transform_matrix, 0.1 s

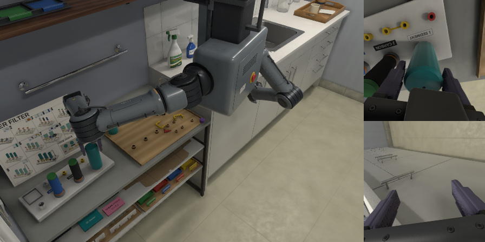R 19 -593 66, -4 -71 -70, -2 70 -71, 94. L 476 380 146, 0 1 -100, -55 -84 -1, 67. Base. Camera -387 925 1118, 41 -64 -65, -84 -54 0
right matrix: -0.999 -0.017 -0.042 0.019 0.019 0.700 -0.714 -0.593 0.042 -0.714 -0.699 0.066; gripper: 0.094
left matrix: 0.838 -0.546 -0.002 0.476 -0.546 -0.838 0.010 0.380 -0.007 -0.007 -1.000 0.146; gripper: 0.067
base: 0.000 0.000 0.000

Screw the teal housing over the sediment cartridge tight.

right matrix: -0.999 -0.017 -0.042 0.018 0.019 0.700 -0.714 -0.593 0.041 -0.714 -0.699 0.066
left matrix: 0.837 -0.547 -0.002 0.476 -0.547 -0.837 0.010 0.380 -0.007 -0.007 -1.000 0.146; gripper: 0.066
